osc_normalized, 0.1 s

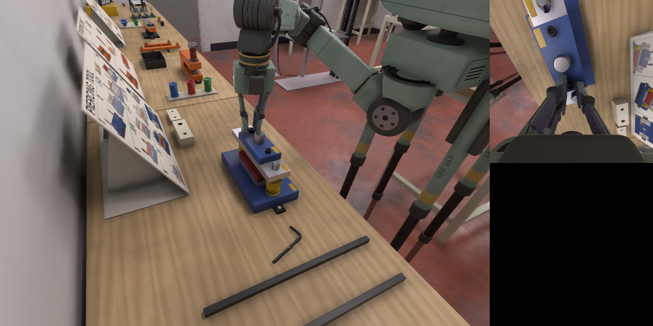R 619 -86 142, 0 0 -100, 95 -30 0, 15. Base. Camera 870 406 477, -33 -69 -64, -91 41 3

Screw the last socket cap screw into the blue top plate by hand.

[-0.002, 0.004, 0.004, 0.002, -0.001, 0.324, 0.58, 0.000, 0.000, 0.000]
